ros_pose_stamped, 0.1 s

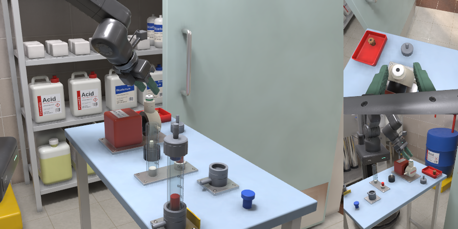R 572 118 168, 52 44 -73, 65 -76 0, 44. Camera 419 -1001 470, 19 93 -32, 98 -19 1
pose: {position: {x: 0.5719, y: 0.1184, z: 0.1682}, orientation: {x: -0.873, y: -0.323, z: -0.342, w: 0.127}}
gripper: {position: 0.0443}

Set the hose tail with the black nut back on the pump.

pose: {position: {x: 0.5606, y: 0.0793, z: 0.1646}, orientation: {x: -0.882, y: -0.297, z: -0.346, w: 0.116}}
